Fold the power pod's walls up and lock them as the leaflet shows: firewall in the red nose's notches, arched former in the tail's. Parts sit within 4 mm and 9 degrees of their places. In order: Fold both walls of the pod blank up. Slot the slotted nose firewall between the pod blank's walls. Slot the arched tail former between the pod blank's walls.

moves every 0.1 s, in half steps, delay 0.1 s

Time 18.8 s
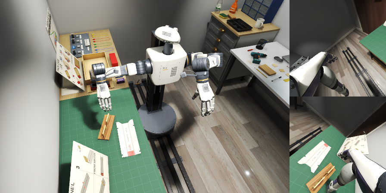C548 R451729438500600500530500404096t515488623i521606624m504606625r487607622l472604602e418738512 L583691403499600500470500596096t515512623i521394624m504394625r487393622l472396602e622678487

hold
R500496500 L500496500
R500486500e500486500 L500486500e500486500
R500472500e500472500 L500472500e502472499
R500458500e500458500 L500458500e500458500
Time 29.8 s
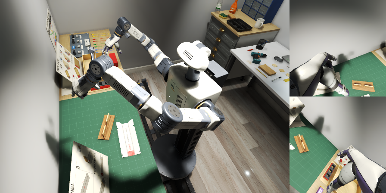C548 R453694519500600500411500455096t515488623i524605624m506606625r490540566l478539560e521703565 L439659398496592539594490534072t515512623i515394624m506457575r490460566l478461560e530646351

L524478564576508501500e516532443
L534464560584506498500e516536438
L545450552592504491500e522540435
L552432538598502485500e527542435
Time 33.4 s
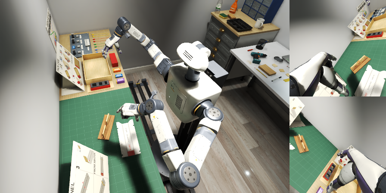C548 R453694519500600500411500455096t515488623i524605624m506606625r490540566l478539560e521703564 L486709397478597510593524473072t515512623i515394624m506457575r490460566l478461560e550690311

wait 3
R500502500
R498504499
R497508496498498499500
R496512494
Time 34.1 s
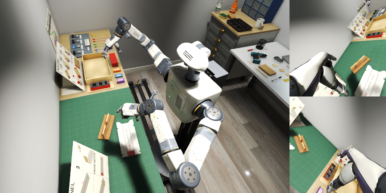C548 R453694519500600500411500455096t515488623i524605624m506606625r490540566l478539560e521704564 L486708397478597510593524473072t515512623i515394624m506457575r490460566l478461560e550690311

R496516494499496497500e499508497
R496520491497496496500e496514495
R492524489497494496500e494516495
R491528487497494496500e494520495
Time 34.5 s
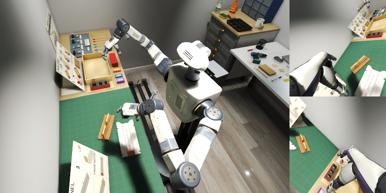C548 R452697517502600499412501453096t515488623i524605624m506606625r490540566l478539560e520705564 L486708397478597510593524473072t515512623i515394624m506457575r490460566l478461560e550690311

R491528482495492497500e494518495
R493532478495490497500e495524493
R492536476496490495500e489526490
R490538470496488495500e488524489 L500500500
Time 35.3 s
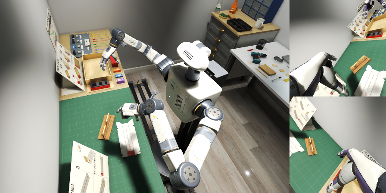C548 R449711507508599493420502441096t515488623i524605624m506606625r490540566l478539560e516714560 L486709397478597510593524473072t515512623i515394624m506457575r490460566l478461560e550690311

R493540443493482496500e475530478
R493542438495480497500e473528477
R494540432495478497500e470526476
R499538428494476499500e470524476
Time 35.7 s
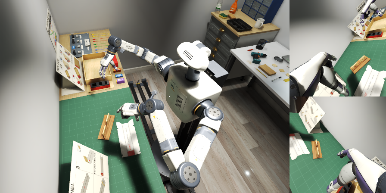C548 R448719495512599490428502430096t515488623i524605624m506606625r490540566l478539560e511720557 L486708397478597510593524473072t515512623i515394624m506457575r490460566l478461560e550690311

R502534422494476499500e467524472
R505530420494474499500e465520468
R507530416496474500500e461518467
R511528413496472500500e459516466
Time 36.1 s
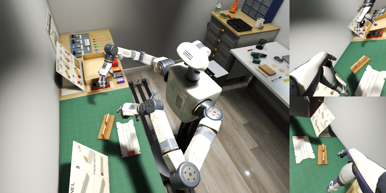C548 R448727480515598489441500419096t515488623i524605624m506606625r490540566l478539560e504724551 L486708397478597510593524473072t515512623i515394624m506457575r490460566l478461560e550690311

R513524412497472501500
R516520416496472503500
R520520416498472504500e460504464
R524520418500470504500e459496466
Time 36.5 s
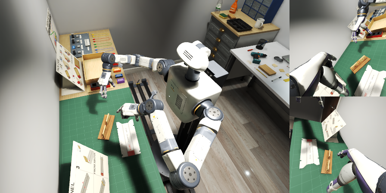C548 R450732463516598490459498409096t515488623i524605624m506606625r490540566l478539560e496726544 L486709397478597510593524473072t515512623i515394624m506457575r490460566l478461560e550690311

R526516423502472505500e459490466
R527516430502472505500e463488467
R529514434502474505500e463484467
R529514439504474506500e463480467
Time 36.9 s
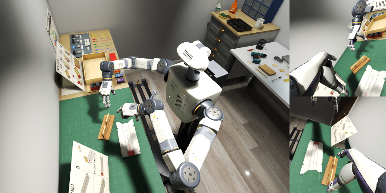C548 R455735447515599495478498402096t515488623i524605624m506606625r490540566l478539560e487724537 L486708397478597510593524473072t515512623i515394624m506457575r490460566l478461560e550690311

R528514445505474507500e465478471
R526514453505476507500e469476473
R528516458505478507500e472476472
R524516465508480506500e473474477
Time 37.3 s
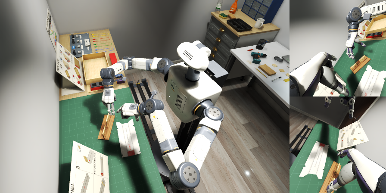C548 R461738435510599501497502400096t515488623i524605624m506606625r490540566l478539560e480720530 L486708397478597510593524473072t515512623i515394624m506457575r490460566l478461560e550690311

R523516469508480506500e474472476
R520514474508482506500e477472479
R517512480507484508500e481474484
R514512485507486508500e483474485
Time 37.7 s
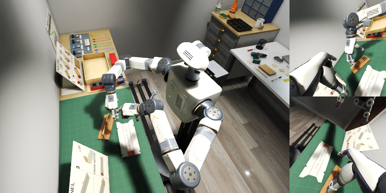C548 R465742429505600508510508401096t515488623i524605624m506606625r490540566l478539560e474715525 L486708397478597510593524473072t515512623i515394624m506457575r490460566l478461560e550690311

R513512488506488505500e487478486
R512512490506488505500e488476489
R508510493504490505500e489476490
R507508495505492503500e491482491
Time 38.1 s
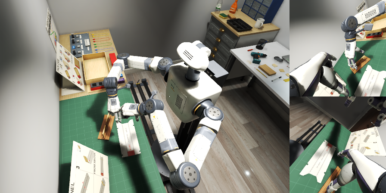C548 R468744427499599513519513403096t515488623i524605624m506606625r490540566l478539560e471710522 L486708397478597510593524473072t515512623i515394624m506457575r490460566l478461560e550690311

R505506496504494502500e494488495
R504506497504496502500e495490493
Re497494496
R502502501502498501500
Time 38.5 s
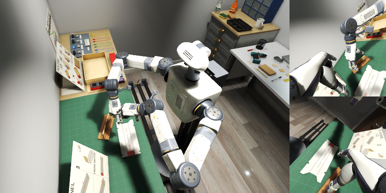C548 R469746426497599517523517404096t515488623i524605624m506606625r490540566l478539560e470706520 L486709397478597510593524473072t515512623i515394624m506457575r490460566l478461560e550690311

hold
hold
Rt500501500i500499500m500499500 Lt500499500i500501500
R498504499t500512501i500485501m500488500 L498508499t500488502i500511502
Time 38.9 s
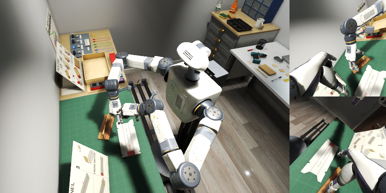C548 R469746426496598517524517405096t515488623i524605624m506606625r490540566l478539560e469706520 L486708397478597510593524473072t515512623i515395624m506457575r490460566l478461560e550690311

R498508499 L498516499t500487501i500513501
R498512499t500513501i500488500m500488500 L497530496502502501500t500487499i500515496
R498516499t500511500i500489500m500488500 L496542495t500490493i500512490
R499522497t500512500i500488500m500488500 L494556495501504503500t500488485i500512483
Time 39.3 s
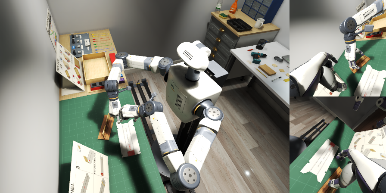C548 R469748426496598517524517404073t515502625i524589625m506592625r490540566l478539560e470707520 L486713397478597511593524472047t515497624i515413623m506457575r490460566l478461560e551692311

R499526497t500512500i500488500m500488500 L494566495503506504500t501490484i501509487
R499532497t500511500i500488500m500488500 L496582495503506504500t500496491i501503493
R498536499499502502500t500510500i500488500m500488500 L497590496503506504500t500497497i500500501e528556494
R498542499t500509500i500494500m500488500 L503596499501508503500t500491497i501507498m500500498r500500498l501500498e530554493
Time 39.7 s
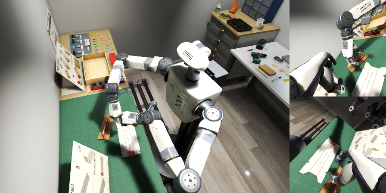C548 R468753425496598517524517404042t515517625i524572626m506576625r490540566l478539560e470709520 L485727396476596513591526469031t516485608i516423608m506457575r490460566l478461560e555702309

R498544499t500510500i500495500m500495500 L507594499500510504500t500497500i500503499m500500499r500500499l501500499
R500546500t500503500m500495500 L514596503500508504500t501492498i501507497m500500498r500500498l500500498
R502550501t500504500 L522594505500508504500t500503500i499496501m500500501r500500501l500500501
R502548501t500506499i499496499m500496499r500500499l501500499 L531592509499510502500
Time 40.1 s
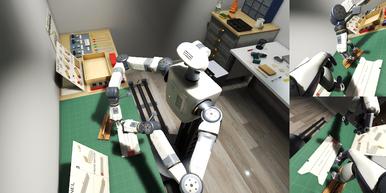C548 R468763425496598517523517404026t515526625i524566626m506567626r490540566l478539560e471713521 L487747396475596514589529464020t516478606i517429606m506457573r490460565l479461558e561714308

R502544501t500503500i500499500m500499500 L535588511499510502500
R504538502i500501500e504508502 L540584514498510504500e540544505
R504536502m500501500 L544582516498512504500e540540505
R501532503t500499500i500501500r500500501 L541570516498512504500e535534507
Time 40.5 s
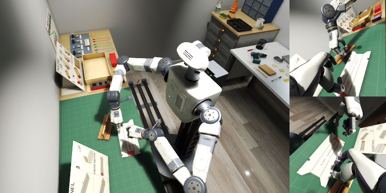C548 R469771426496598517523517404021t515529625i524565625m506565625r490540566l479539559e472716521 L494765399474595515585530457027t516483607i516424608m506457574r490460566l479461560e569724309

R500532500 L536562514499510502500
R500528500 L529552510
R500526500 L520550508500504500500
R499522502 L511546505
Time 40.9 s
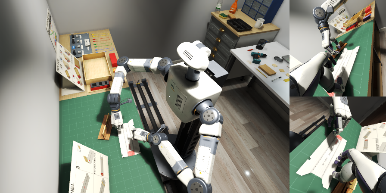C548 R469778426496599517523517404022t515528624i524565625m506565625r490540566l479539559e473718521 L501778402474595516582531451028t516483607i516423608m506457574r490460566l479461560e577732311

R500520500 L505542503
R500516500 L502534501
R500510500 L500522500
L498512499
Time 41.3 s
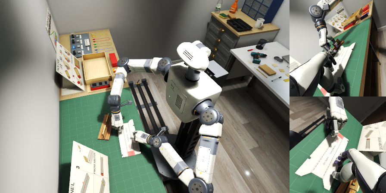C548 R469781426496598517523517404022t515528624i524565625m506565625r490540566l479539559e473719520 L502785402474595516582531451028t516483607i516423608m506457574r490460566l479461560e579736312

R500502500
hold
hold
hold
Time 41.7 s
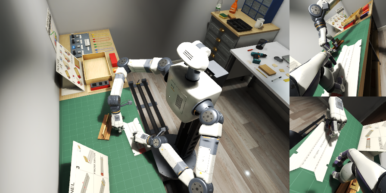C548 R469782426496599517523517404022t515528624i524565625m506565625r490540566l479539559e473720520 L502786402474595516582531451028t516483607i516423608m506457574r490460566l479461560e579736313

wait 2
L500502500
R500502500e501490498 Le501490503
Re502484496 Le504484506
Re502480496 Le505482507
